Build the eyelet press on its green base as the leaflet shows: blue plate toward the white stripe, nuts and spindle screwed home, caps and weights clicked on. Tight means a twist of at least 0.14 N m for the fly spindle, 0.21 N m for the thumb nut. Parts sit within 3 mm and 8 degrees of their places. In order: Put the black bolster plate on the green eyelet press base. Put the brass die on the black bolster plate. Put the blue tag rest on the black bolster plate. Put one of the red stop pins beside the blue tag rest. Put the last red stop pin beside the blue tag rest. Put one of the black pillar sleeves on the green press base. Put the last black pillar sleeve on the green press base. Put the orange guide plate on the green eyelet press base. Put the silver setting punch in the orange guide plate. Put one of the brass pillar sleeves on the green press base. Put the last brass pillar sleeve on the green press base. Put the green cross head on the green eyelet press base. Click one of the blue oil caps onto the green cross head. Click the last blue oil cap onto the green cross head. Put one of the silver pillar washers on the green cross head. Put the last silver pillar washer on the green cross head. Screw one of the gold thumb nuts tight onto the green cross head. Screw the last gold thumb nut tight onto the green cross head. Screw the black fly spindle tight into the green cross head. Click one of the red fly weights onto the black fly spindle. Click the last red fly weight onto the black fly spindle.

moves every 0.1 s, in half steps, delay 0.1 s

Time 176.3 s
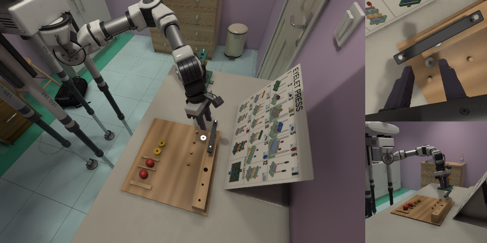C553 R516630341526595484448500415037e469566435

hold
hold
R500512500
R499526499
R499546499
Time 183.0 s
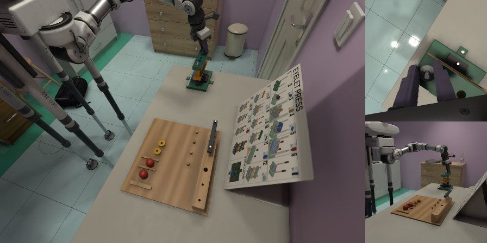C553 R524620450527595513544499410021e427558484

hold
hold
hold
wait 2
R500484500
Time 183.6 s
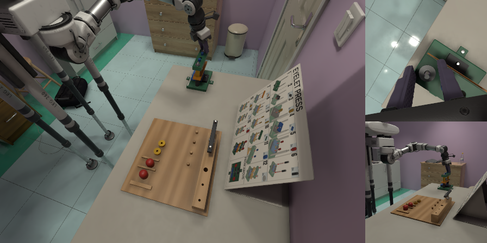C553 R524620450527595513544499410032e427558484

R500468500
R497456492
R489456479500498503500
R477470448499496504500
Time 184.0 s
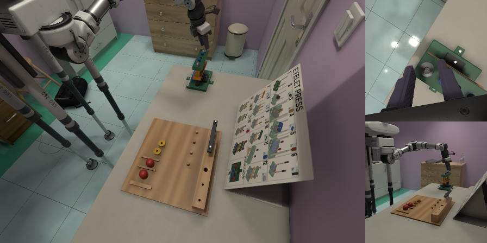C553 R523613449527595513545499410032e426556484

R464488418497494506509e515496490
R454500397496492507500e524502486
R448502389495492509500e530502482
R446508385495492509500e542518479
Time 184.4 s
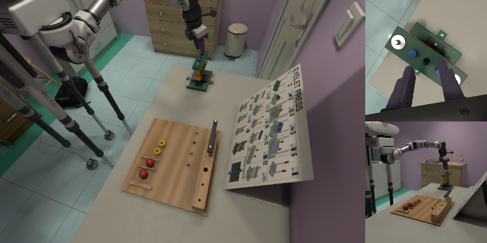C553 R515610432523597512549499413040e429554481

R448516383496492507500e547524476
R448530386496492507500
R449536387495492509500
R449542390495492509500
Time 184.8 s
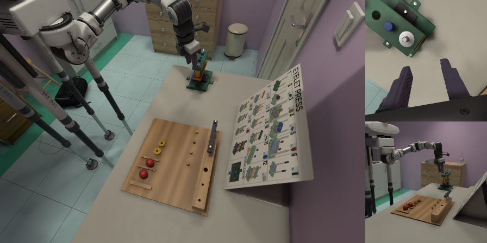C553 R504615409517598511554500416041e438556476

R449544390495492509500
R449546390493492507500
R449544387493492507500
R448544389493492507500
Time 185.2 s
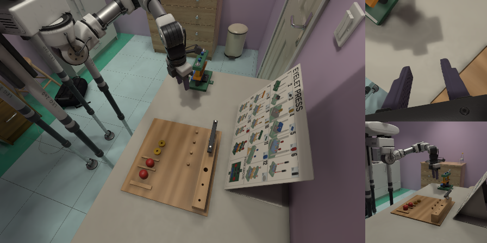C553 R494624386511599508559500419041e449558466

R449544390495492509500
R449544390493492507500e555528423
R451542389495492506500e554532419
R449542390495492506500
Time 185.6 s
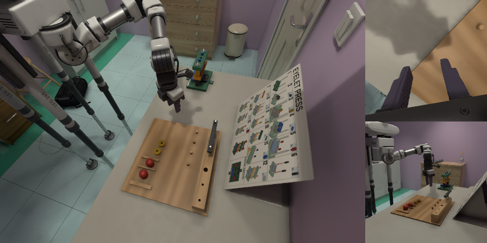C553 R483633363505600505563500423041e461562451

R449542390495492506500
R452542396493492507500e532512410
R458538410495492506500
R474534440
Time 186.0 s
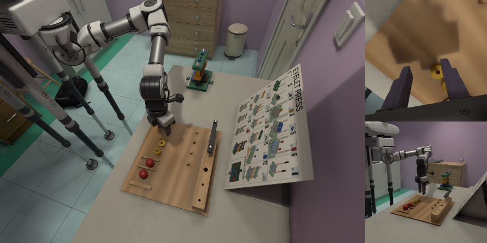C553 R473641342500600502568501427041e470567432

R486530468496498502500
R495520490
hold
hold
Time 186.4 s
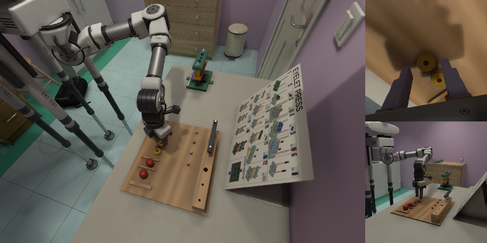C553 R470647335499600500569500428041e472570424

hold
R500508500
R500516500
R500524500
R500526500
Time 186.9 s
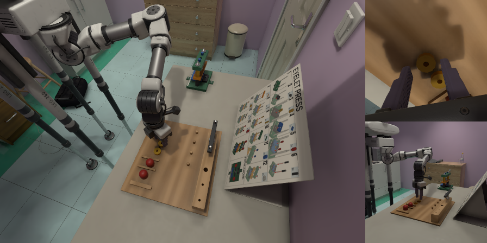C553 R470648335499600500569500428041e472570424

R500522500
R500514500
R500508500
hold
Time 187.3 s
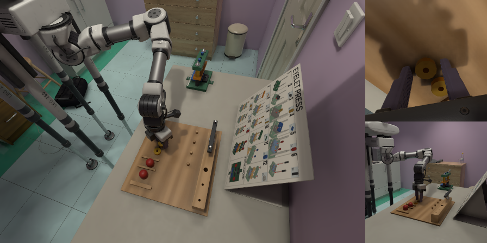C553 R470652335499600500569500428041e473573424

hold
R500500500500500500476
hold
hold
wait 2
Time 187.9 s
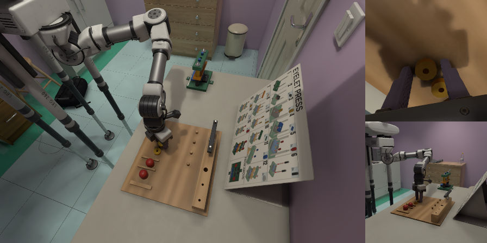C553 R470653335499600500569500428036e473573424

hold
hold
hold
R501482501
R504464507500498500500
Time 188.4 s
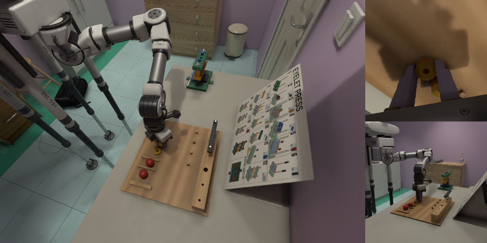C553 R470653335499600500569500428027e473573424

R515446531501490499500
R526438557500480500500
R541438588500472500500
R551446604500466500500
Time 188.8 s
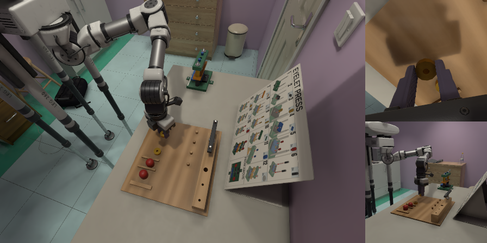C553 R474641343500600500576500435027e470567430

R554450613501464501500
R555450614501462501500e450478592
R555450614500462500500
R555452614500462500500
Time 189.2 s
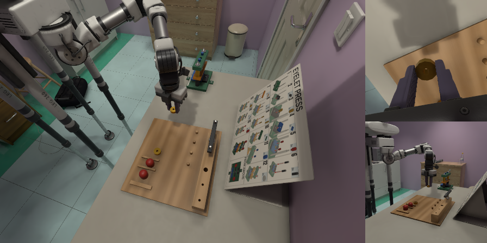C553 R485631366500600500590500456027e461561450

R555452614500462500500
R556452613501462501500
R555450614501464501500
R555450614501464499500e453484541
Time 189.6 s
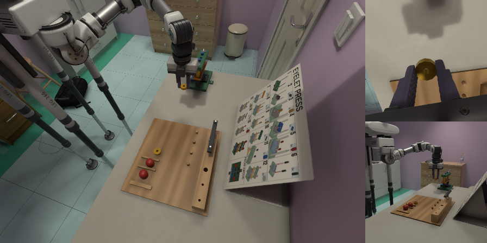C553 R497621389499600499598501482027e449556465

R555450614501462499500e459488535
R554452610500462500500
R547466599500466500500
R540482583501474499500
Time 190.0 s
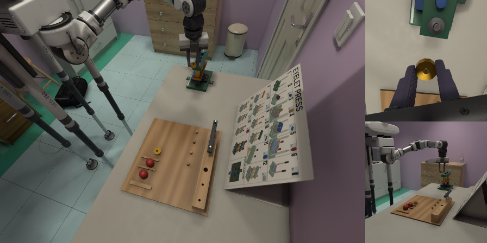C553 R508611412500600499600500509027e441553472

R526504554503484500500
R514516526500492500500
R504516507500496500500
hold
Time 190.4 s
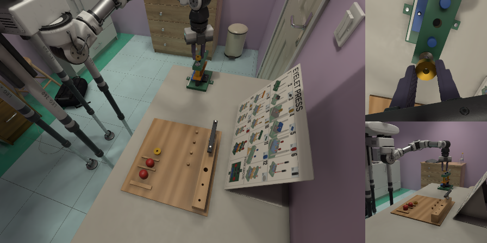C553 R513612422500600499598500519027e438554474

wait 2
R500500500
hold
R500504500
R500510500
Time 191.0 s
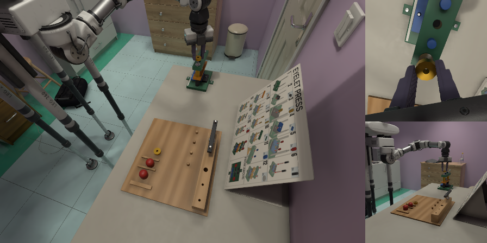C553 R513612422500600500598500520027e438554475

R500516500
R500516500
R499516499
R500516500
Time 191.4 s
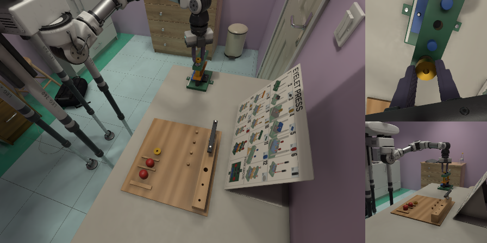C553 R513615422500600499598500520027e439555475

R500510500
hold
hold
R500502500500546500500
